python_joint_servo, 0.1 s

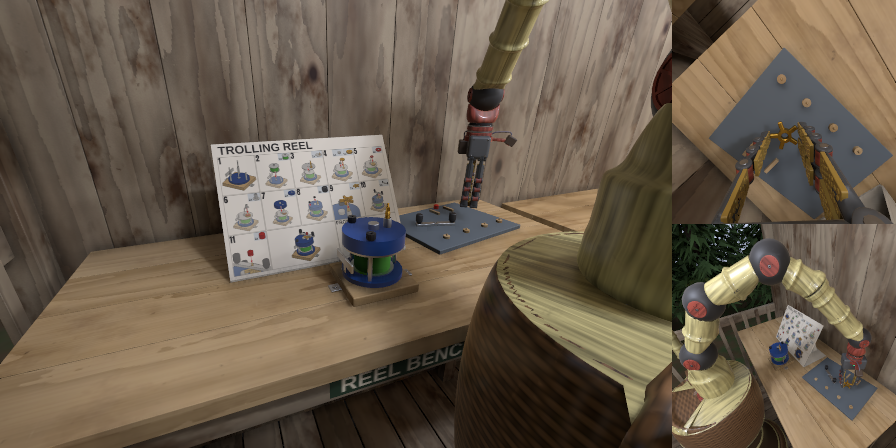R joints 40 29 29 82 1 39 -80, 514 -402 80, 1 0 -100, -64 77 -1, 44. Torso joints 280. Camera 9 408 361, 77 -52 -38, -56 -83 -1
arm.servo_j([0.698, 0.505, 0.507, 1.425, 0.014, 0.687, -1.401])
arm.gripper.move(0.044)
torso.move(0.280)

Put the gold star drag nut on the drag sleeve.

arm.servo_j([0.654, 0.395, 0.516, 1.517, 0.011, 0.706, -1.627])
arm.gripper.move(0.033)
